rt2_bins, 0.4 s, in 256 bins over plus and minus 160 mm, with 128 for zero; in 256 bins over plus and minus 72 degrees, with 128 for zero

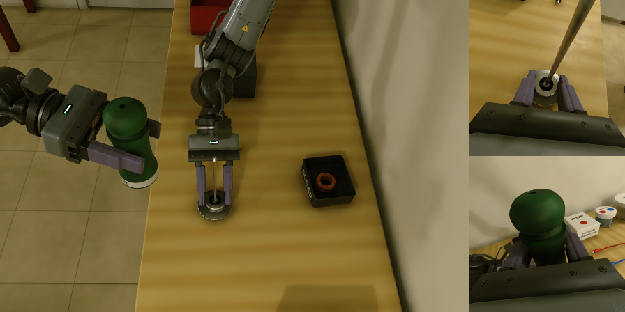R 424 24 1116, 69 70 -17, 71 -70 0, 54. L 426 134 883, 68 -35 -64, -45 -89 0, 38. Base. Camera 786 -60 1589, -49 32 -81, 50 86 4

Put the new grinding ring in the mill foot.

0 128 128 128 128 128 128 136 128 128 127 128 128 128 113 128 128 128
